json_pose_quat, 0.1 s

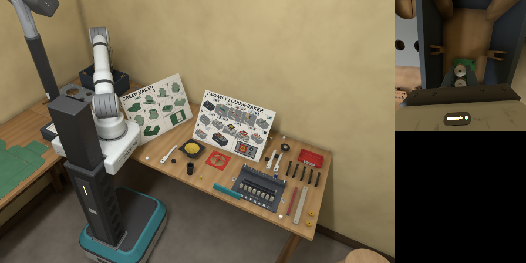R 588 427 887, -2 19 -98, 100 5 -1, 27. Base. Camera -787 -756 2012, 69 24 -68, 37 -93 5
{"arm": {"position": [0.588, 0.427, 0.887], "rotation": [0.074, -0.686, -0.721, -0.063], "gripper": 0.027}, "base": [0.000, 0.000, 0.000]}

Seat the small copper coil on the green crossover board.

{"arm": {"position": [0.586, 0.428, 0.877], "gripper": 0.000}}
